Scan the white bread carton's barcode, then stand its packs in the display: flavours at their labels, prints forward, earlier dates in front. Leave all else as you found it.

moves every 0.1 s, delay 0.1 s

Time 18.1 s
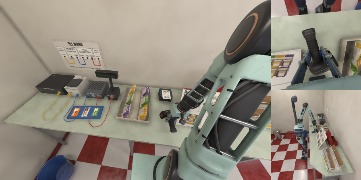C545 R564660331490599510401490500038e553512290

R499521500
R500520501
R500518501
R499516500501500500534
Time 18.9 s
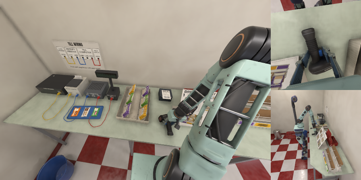C545 R563675332491599512401490503060e564521300

hold
hold
hold
R501492499
R501482498
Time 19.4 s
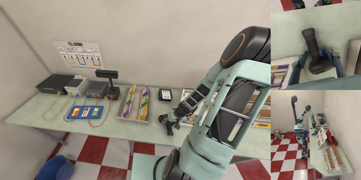C545 R564675332490599512401490503072e564521300

R500469497
R497460498499499500500
R485460501496493499500e460479475
R471466506493486497500e460486484
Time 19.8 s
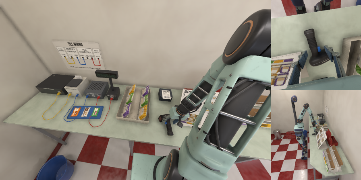C545 R563662331490599512401490502072e554513291

R457477512490479495500e463494498
R445484517488475494500e465501510
R439487519487473493500e467507517
R439488519488473494500
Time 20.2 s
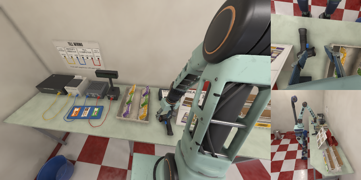C545 R546651336495600497403495475072e538509288

R438489518488474494500
R437490519488474494511
R438492519491474492500
R438492520494474490522
